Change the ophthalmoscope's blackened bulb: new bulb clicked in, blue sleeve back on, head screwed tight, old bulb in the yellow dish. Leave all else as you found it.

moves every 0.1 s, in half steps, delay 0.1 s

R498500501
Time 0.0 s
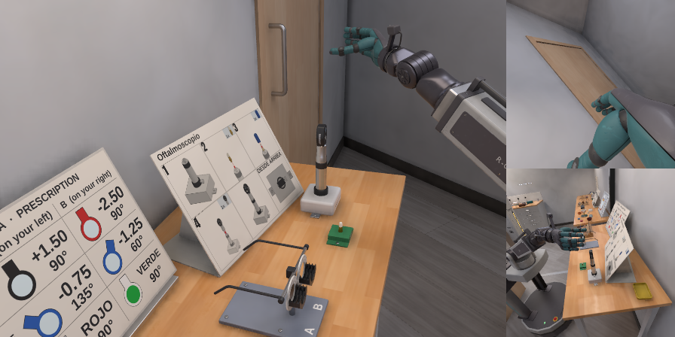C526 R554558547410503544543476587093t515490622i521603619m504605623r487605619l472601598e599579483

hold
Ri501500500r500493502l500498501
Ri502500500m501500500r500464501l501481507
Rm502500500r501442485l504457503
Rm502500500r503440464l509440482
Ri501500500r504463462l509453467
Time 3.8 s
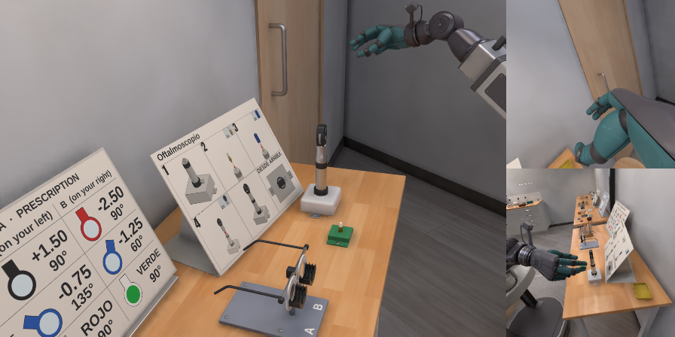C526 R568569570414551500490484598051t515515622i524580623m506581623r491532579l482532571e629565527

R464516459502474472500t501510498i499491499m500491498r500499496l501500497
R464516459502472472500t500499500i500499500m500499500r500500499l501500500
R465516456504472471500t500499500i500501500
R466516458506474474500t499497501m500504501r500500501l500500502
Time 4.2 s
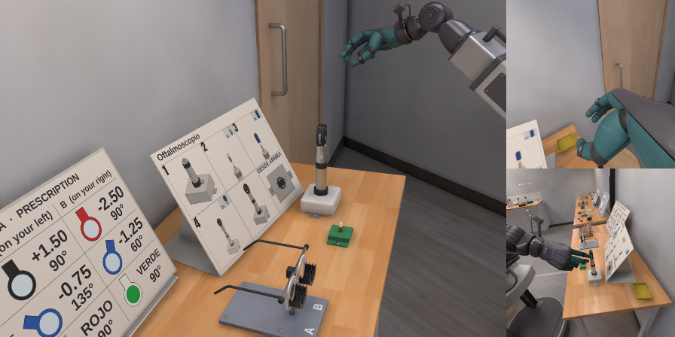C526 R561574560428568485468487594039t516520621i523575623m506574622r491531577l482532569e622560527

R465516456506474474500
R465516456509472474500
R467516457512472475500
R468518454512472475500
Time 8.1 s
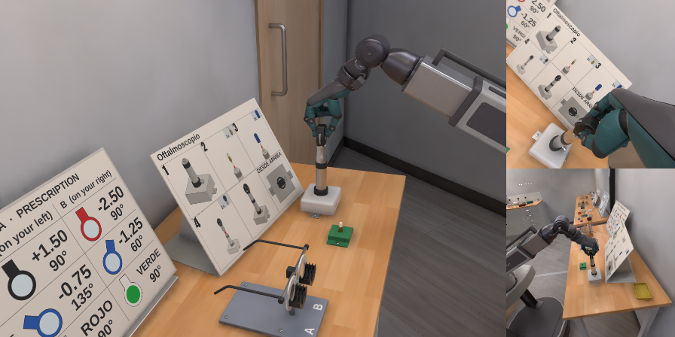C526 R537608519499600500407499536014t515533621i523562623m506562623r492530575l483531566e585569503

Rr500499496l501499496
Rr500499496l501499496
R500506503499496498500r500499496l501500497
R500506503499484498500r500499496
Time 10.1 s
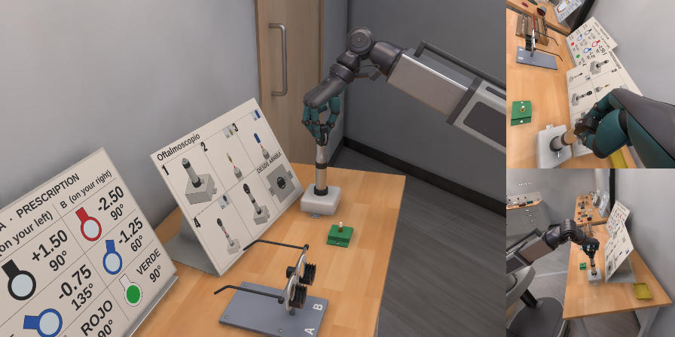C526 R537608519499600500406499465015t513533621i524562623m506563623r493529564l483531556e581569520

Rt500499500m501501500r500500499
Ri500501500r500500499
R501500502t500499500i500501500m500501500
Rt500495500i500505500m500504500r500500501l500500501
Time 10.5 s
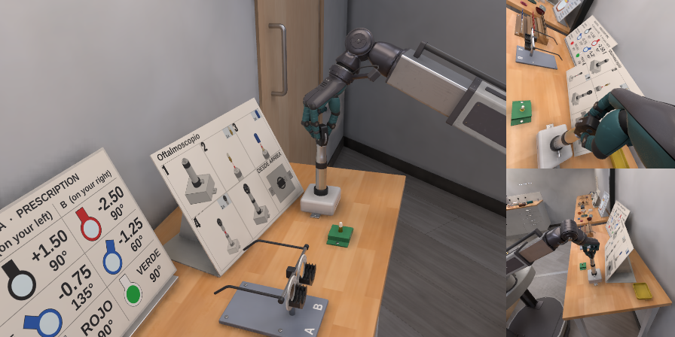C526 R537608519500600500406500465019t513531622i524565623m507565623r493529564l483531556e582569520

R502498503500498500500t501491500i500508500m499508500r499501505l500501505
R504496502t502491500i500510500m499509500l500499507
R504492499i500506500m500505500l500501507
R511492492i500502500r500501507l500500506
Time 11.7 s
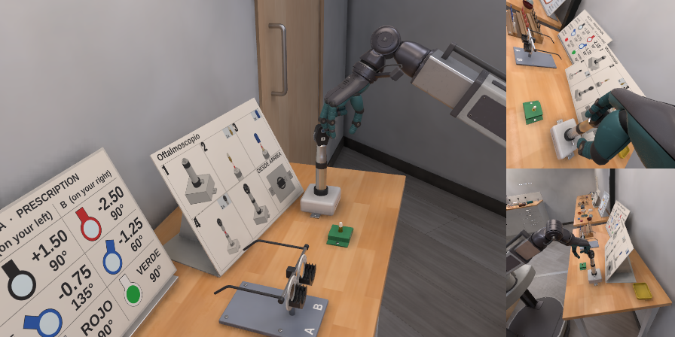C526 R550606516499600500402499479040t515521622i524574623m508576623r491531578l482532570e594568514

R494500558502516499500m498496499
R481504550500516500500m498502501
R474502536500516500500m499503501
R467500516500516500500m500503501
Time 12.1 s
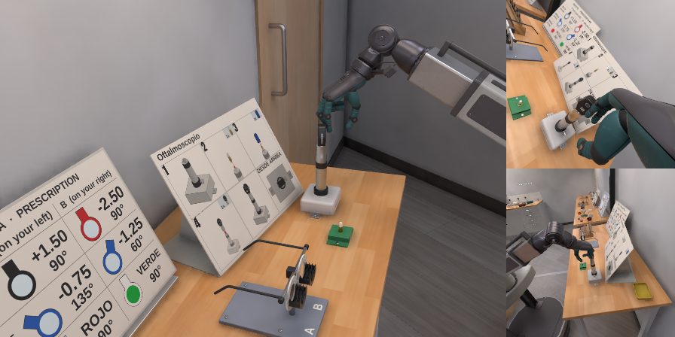C526 R548606526499600500400499490036t515521622i524573623m506571622r491531578l482532570e594568519

R462500498500516500500
R466500480502516499500i500504500
R474500467502516499500i501505500
R486500452500516500500i501505500
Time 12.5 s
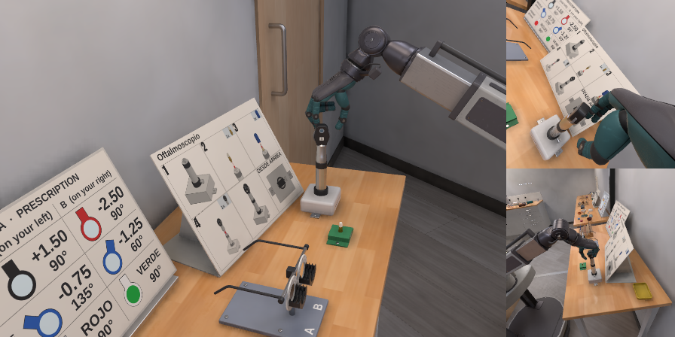C526 R541606524500600500400500502037t515521622i523572623m506574623r491531578l482532570e589568517

R494500443500516500500
R503498444500514500500
R511500456500514500500i501498500
R525500470500516500500i500498500
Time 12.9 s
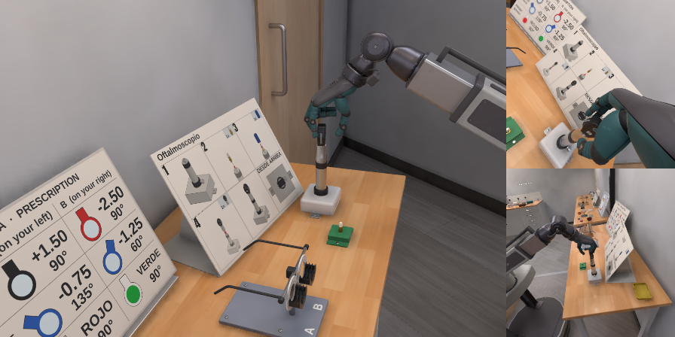C526 R540606513500600500401500514041t515521622i524577623m506578623r491531578l482532570e588568505

R536500485500516500500i500498500m501495499
R536500502500514500500i499498500
R532500521500516500500m500494499
R525500539499516498500m499494499
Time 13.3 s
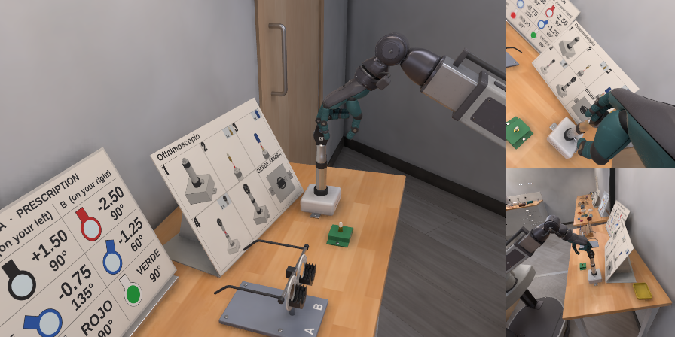C526 R547606511500600500403499525040t515521622i524574623m508576623r491531578l482532570e594569498

R521500554499516498500
R505502553499518498500
R490502541500518500500m499503501
R476500529500516500500m500504501
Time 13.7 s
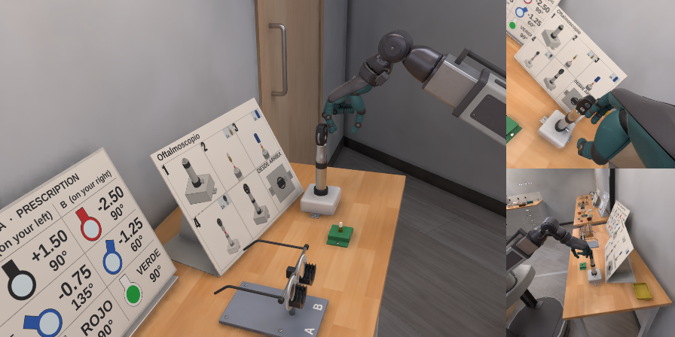C526 R550606520500600500407500537036t515521622i523572623m506570622r491531578l482532570e597568502

R467500519500516500500
R461500500500516500500i501504500
R461500483500516500500i501504501
R463500465502514499500i501504501
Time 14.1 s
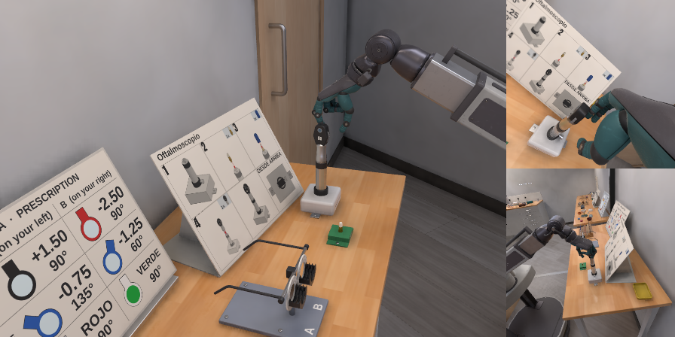C526 R543606522500600499412500548037t515521622i523572623m506574623r491531578l482532570e590568503

R467500457502514499500i501503501
R480500468
Ri501498500
R500500500498500501500i500498499
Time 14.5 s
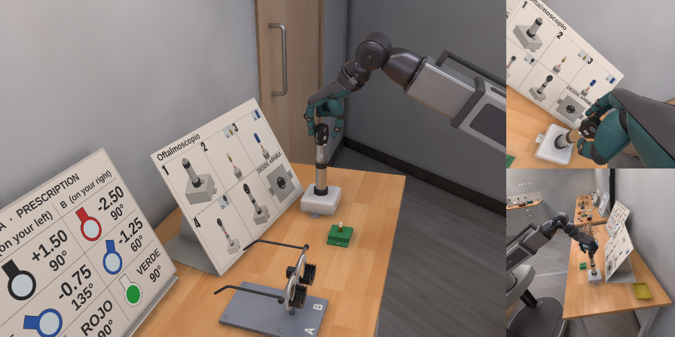C526 R538606515500600500417500555040t515521622i524577624m506575623r491531578l482532570e584568495

Ri500498499
Rm500498499
R499500498500500500500i499499500
R497500485500506500500
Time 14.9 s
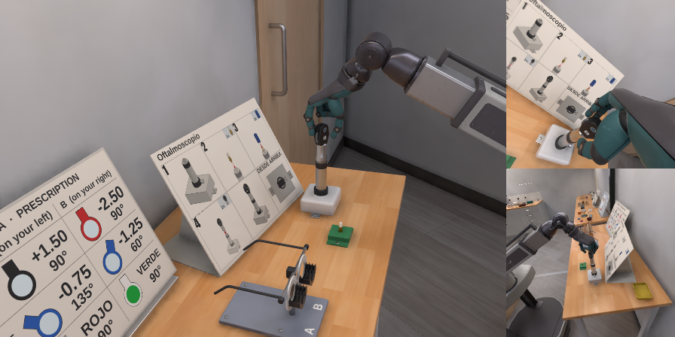C526 R538606515500600500417500556039t515521622i524575623m506575623r491531578l482532570e584568495

R498500470500512500500m500497499
R509500464500516500500
R523500470500516500500m500495499
R532500487500516500500m500494499
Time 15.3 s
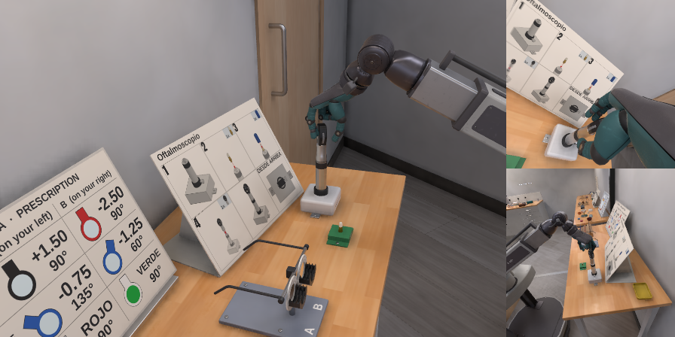C526 R539606508500600500422500563040t515521622i523574623m506577623r491531578l482532570e584568489

R536498506500516500500
R539498524499516498500m499495500
R540500540499518498500
R527502545499518498500m499503501
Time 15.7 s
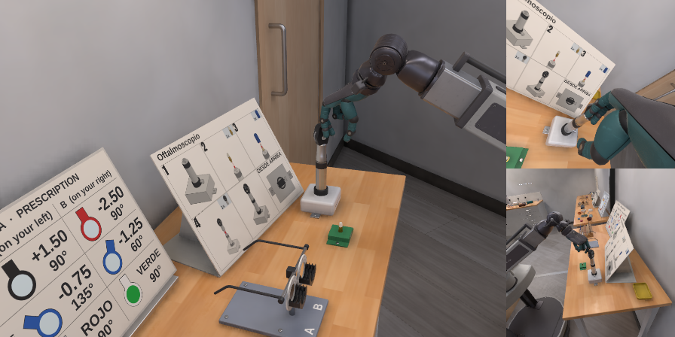C526 R547605510500600500430500571035t515521622i523574623m507568622r491531578l482532570e589568486

R510502539500516500500m500504501
R492500537500516500500m500504500
R477500533500516500500m500503500
R464500518500516497500i501504500
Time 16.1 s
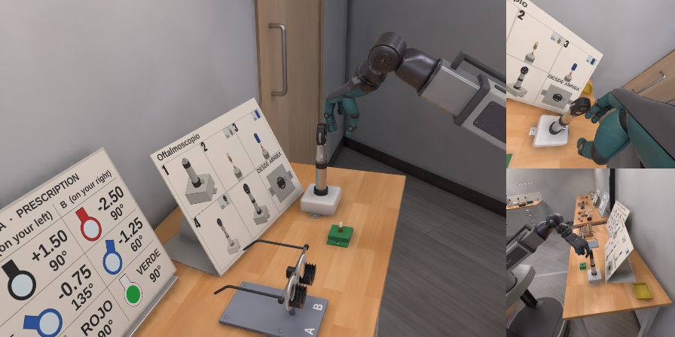C526 R547606518499600500441500580037t515521622i523571623m506574623r491531578l482532570e587568491

R458500503502516499500
R463500489500516500500i501504500
R472502481500514500500
R481502484500508500500
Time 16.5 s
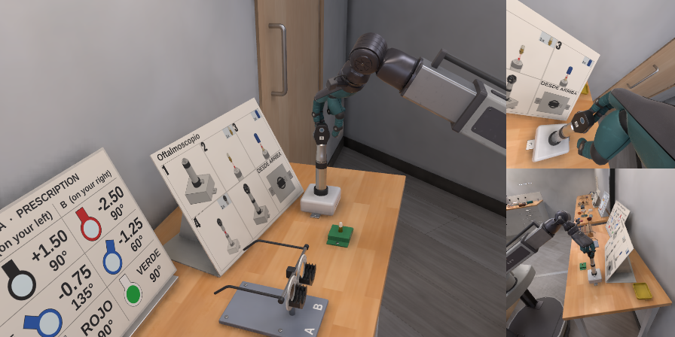C526 R540606517500600500450500586039t515521622i523576623m506574623r491531578l482532570e580567489

R489504495i501498500
R492508513
R493510525i500497500
R495506521i500498500
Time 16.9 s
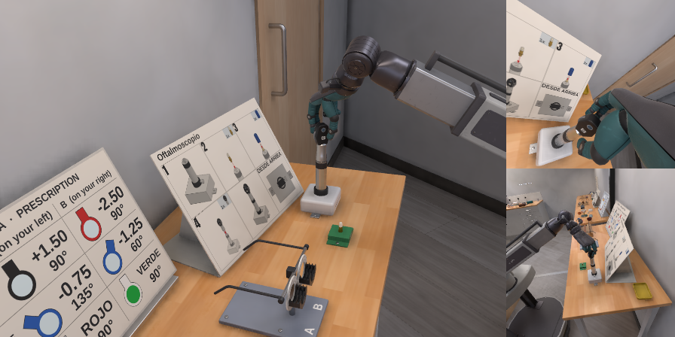C526 R538607517500600500452500588039t515521622i524576623m506574623r491531578l482532570e576568488

Ri499499500
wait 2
Rt500503500i500497500m500497500
Rt500506500i500494500m500494500
Rt500509500i500491500m500491500
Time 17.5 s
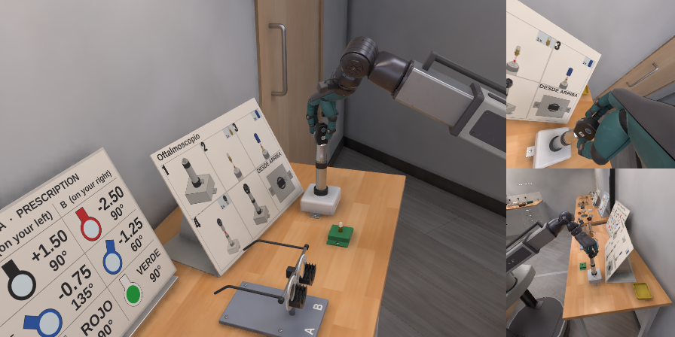C526 R537607519500600500451500587036t515522622i524573623m506573623r491531578l482532570e576569490

Rt500511500i500490500m500490500
Rt500507500i500492499
Rt501504498i500498499m500498499r500500499l501500500
Rt502513495i499495499m500496498r501499496l501500497
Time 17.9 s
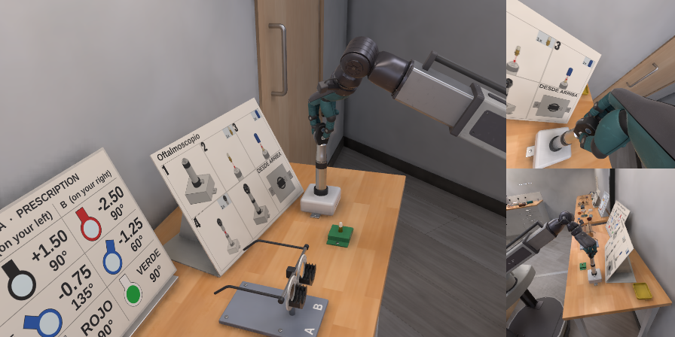C526 R537607519500600500452500587018t515530622i524564623m506562623r491531578l482532570e576569490

Rt502521491i498490497m500492496l502499496
R500500503500480500500i498489497r500499496
R500500503500442500500t502522492i498487497m499491497r500499496l502500496
R501500504498416501500i499488497r500499496l501499496
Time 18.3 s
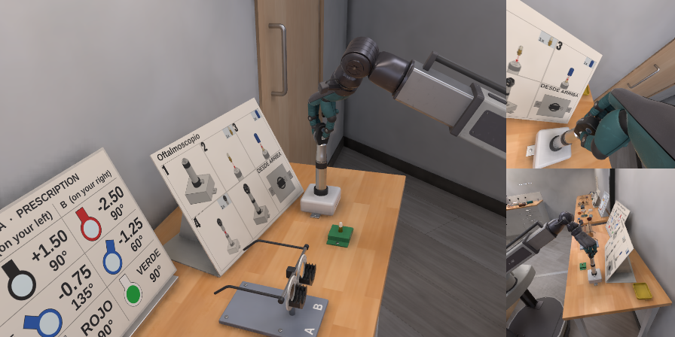C526 R537608519500600500447500585016t515532621i523564622m506561621r492531575l483531566e577569491

R501500504498410501500r500499496l501499496
R501500504498408501500m500491496r500499496l501499496
R500500503498408501500r500499496
R500500503498420501500r500499496
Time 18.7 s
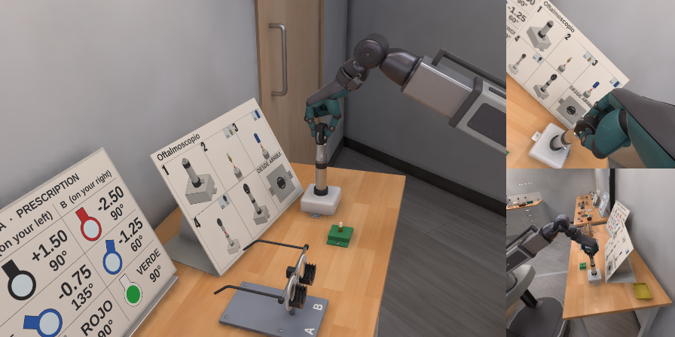C526 R537608519501600500406500535015t515532621i524564623m506561622r492529570l484530561e585569503

R500498503498444501500t502521491r500499496l500501499
R501496502498464501500
R501494502498472501500
R500496503497480500500r500500497l500501499
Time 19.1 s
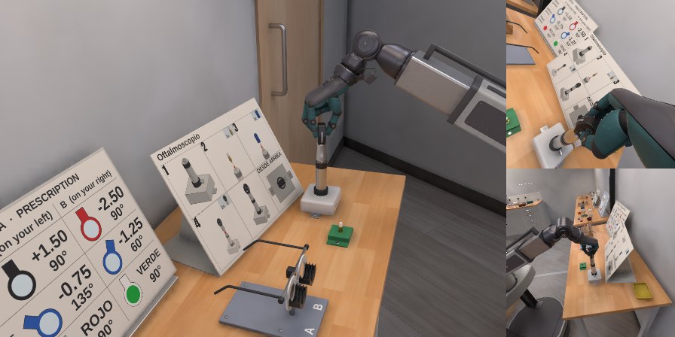C526 R537607519500600501401500489015t514532621i524563623m506561622r492528567l483530558e584568515

R500498503
hold
hold
Rr500501498
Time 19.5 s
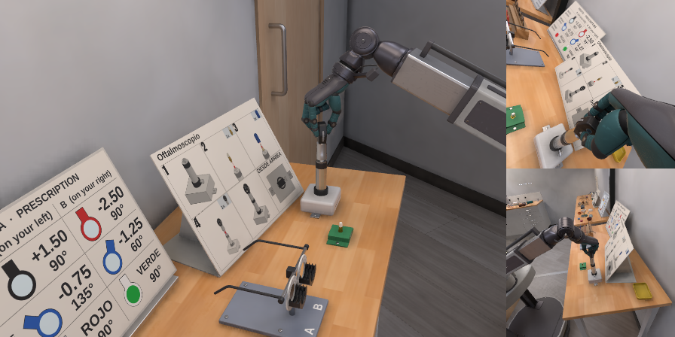C526 R537607519500600500402500482015t514533621i524563623m506561622r492528565l483531557e583568516

R500488503
R500468503
R500452503
R501446502500502500500
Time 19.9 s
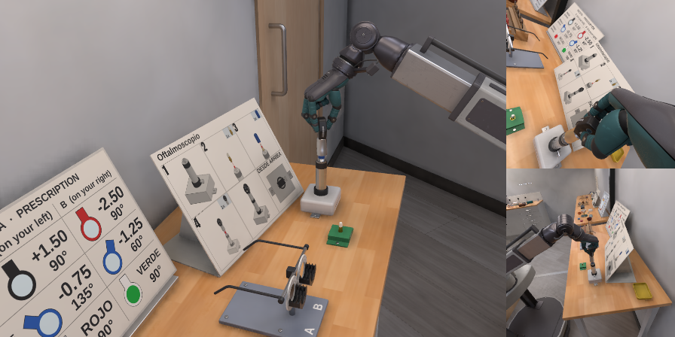C526 R537602519500600500402500483015t514533621i524563623m506562622r492529564l483531557e583565516

R495458493500508500500
R485476479500518500500
R476498463500528500500
R472516453500534500500
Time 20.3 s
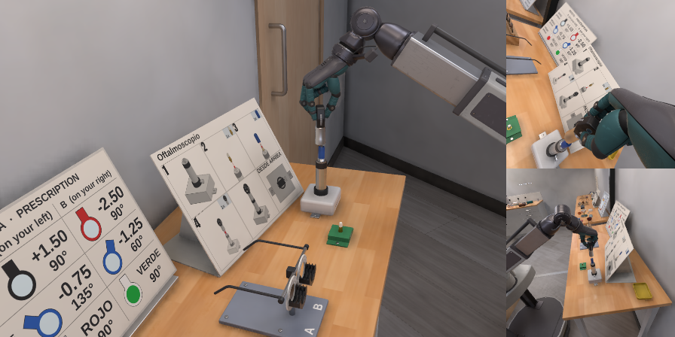C526 R535595516500600500400500492015t514533621i524563623m506562622r492529564l483531557e582557513

R470526450500536500500t504520492m499489495
R467530450500538500500
R468534451501538502500
R471536452501538502500
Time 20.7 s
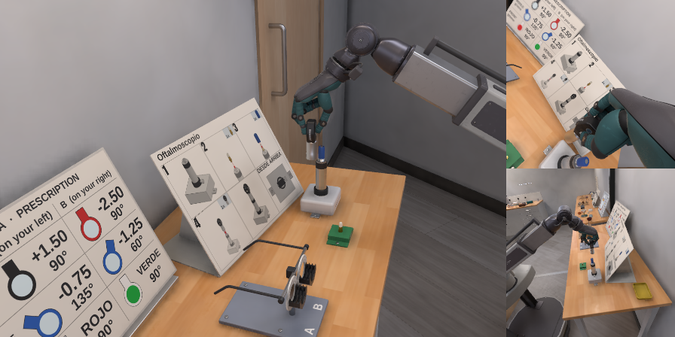C526 R528601504500600499402500520015t515532621i524563623m506561622r492529564l483531557e578562497

R472536453500536500500
R472538453500536500500
R471538455500538500500
R471540455500538500500
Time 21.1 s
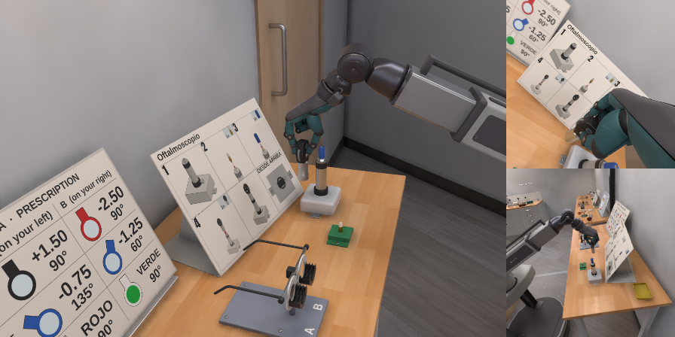C526 R522609494500600500411500546015t515532621i524563623m506561622r492529564l483531557e572569482

R471540455500538500500
R473542455500538500500
R475542457500536500500
R473544458500536500500
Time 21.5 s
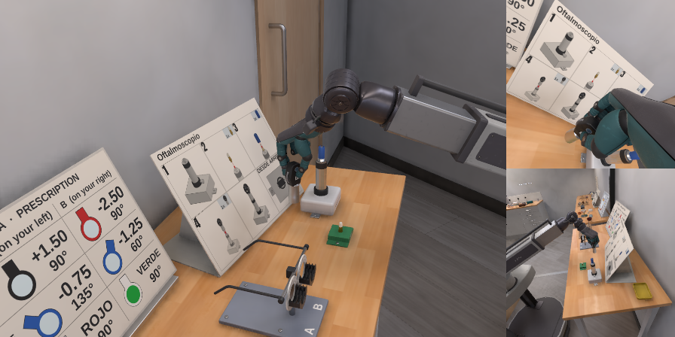C526 R516618483500600500428500570015t515532621i524563623m506561622r492529564l483531557e563576467

R473544458500538500500
R474544460500538500500
R475548461500538500500
R476550463500536500500
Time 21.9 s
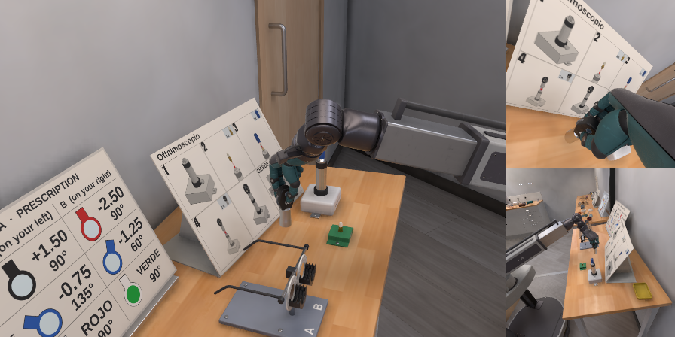C526 R510630473500600500454500589015t515532621i524563623m506561622r492529564l483531557e550587451

R481550469500534500500
R488548479500530500500
R492540489500520500500
R495526496499508498500
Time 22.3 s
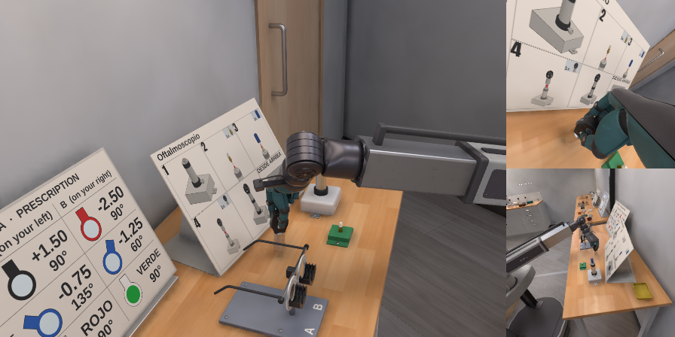C526 R507640467499600500474499597015t515532621i524563623m506561622r492529564l483531557e542595444

R498516501
hold
hold
Rt502515495i498491498m500492497
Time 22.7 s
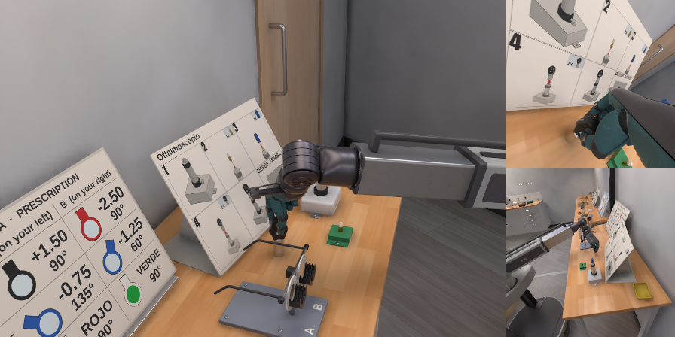C526 R506642467500600500475500597015t515532621i524563623m506561622r492529564l483531557e542597444

R501500502500498500500t501505498i499497499m500497499
Rt500499500i501500500m500501500r500500501
Ri501501500r500500501
Ri500501500m500501500r500500499
Rt500499500i500501500m500501500r500500499
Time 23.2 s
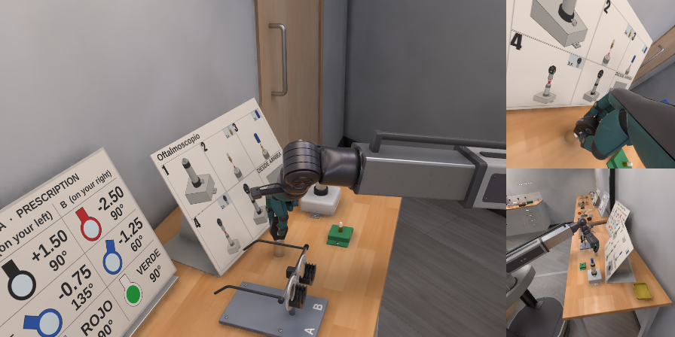C526 R507642467500600500474500597019t515530622i524565623m506563622r493529565l483531557e542597444

Rt500497500i500503500m500503500
R500496503t500492500i500507500m500507500r500500503l500500503
R500476503t500490500i500510500m500510500r499501507l500500504
R500454503t500493500i500507500r499501505l499500509
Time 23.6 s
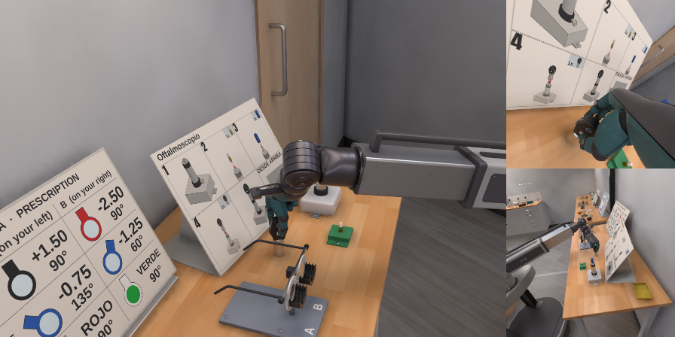C526 R506641467500600500474500597029t515525622i524570623m506568622r493529567l483531558e542595444

R500446503i500503500m500505500r499500503l500500505
R500452503r500501503l500500504
R500474503r500501503
Rr500501503l500501502
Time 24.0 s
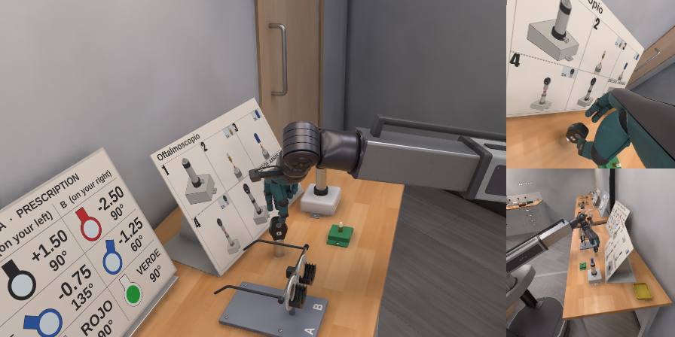C526 R506632467500600500474500597040t515520622i524575623m506575622r492530572l482531564e542588444

Rr499501503l500501502
Rr499501503l500501502
Rl500501502
Rt500497501i499504500m500497499l500500502
Rt500488502i497513500m499486493l500500503
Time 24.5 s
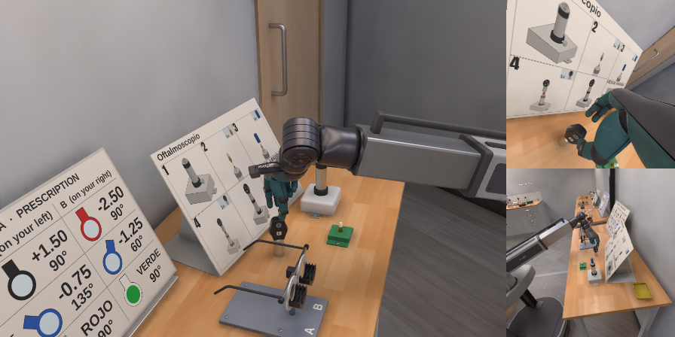C526 R506631467500600500474500597041t515520622i524575623m506575622r491531577l482532568e542587444

Rt500478502i494522498m499474483
Rt501477500i494522496m500468470
Rt501482498i495515496m501477473
Rt500490498m501489483
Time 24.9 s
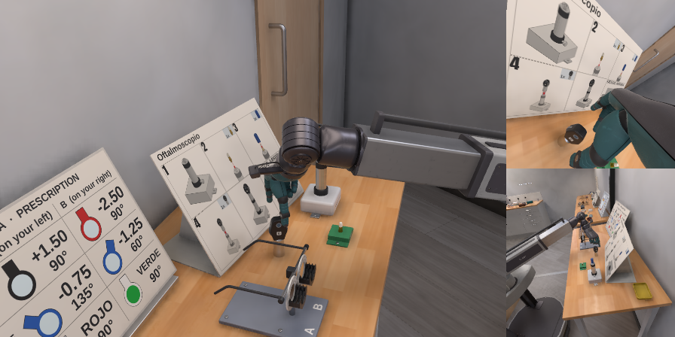C526 R506631467500600500474500597061t515494623i517601620m505540594r491532578l482532570e542587444

Rm501497493
Ri499501500
R503496505498500501500t500502500i499499500m500499499
R510478515497506510500t500506500i499495501
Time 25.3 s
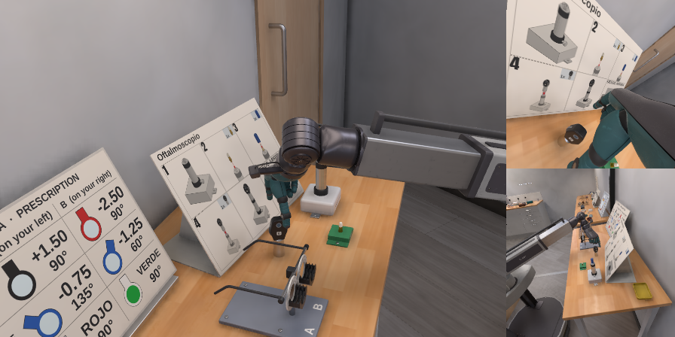C526 R506631467500600500474500597065t515490622i516603619m506537587r491532578l482532570e542587444

R521460529497514517500t500509500i499492502
R532456546496520522500t500510500i500491503
R541460559496524525500t500509499i500491501
R546468566497524527500t500510493i500490494
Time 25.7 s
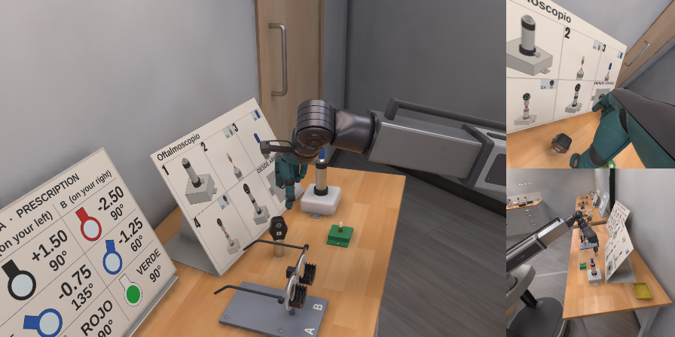C526 R512622476484599498487500599048t515502622i515593621m506536587r491532578l482532570e552581451

R547474567500524527500t500511487i500490488
R548478569500526527500t500509487i501490485
R548480569500526527500t501509491i502490490
R548484569502524528500t502509494i502490495
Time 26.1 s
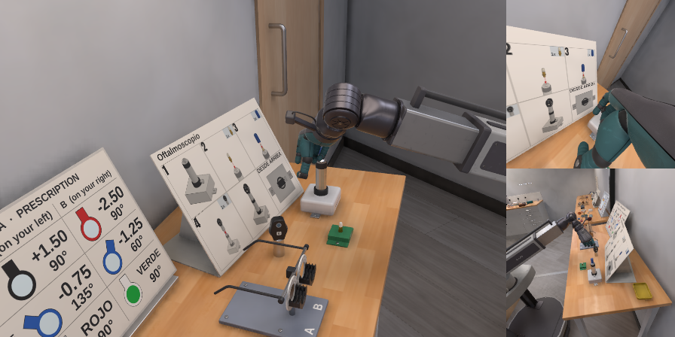C526 R522616490463593502506501600027t515515608i516579607m506536587r491532578l482532570e566580461

R547488570504524527500t501506497i500497498
R547490570506524525500t500504498i500498499
R545494571506524525500t500501500i500498500
R544500569508524526500t500505499i501493498m500499498r500499498l501500499
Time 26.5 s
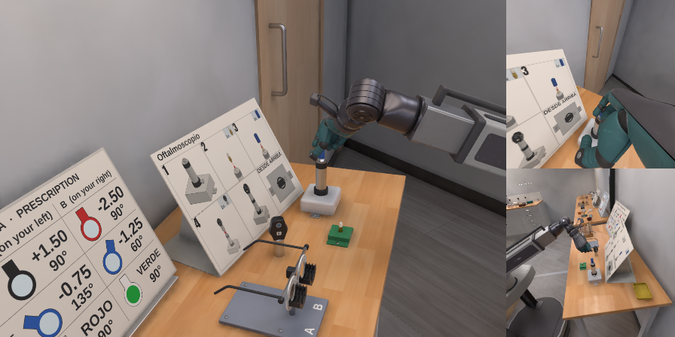C526 R531614504449585511521500598019t517521605i517574605m506536587r491532578l482532570e575582467

R541508569510524525500t500502499i500498500m500501500r501500500l500501501
R527520557508522521500t501504499i501496499m500500499r500500499l500500501
R515528543507518517500t501500500i500501501m500501501r500500501l500501502
R503528525504510509500t500499500
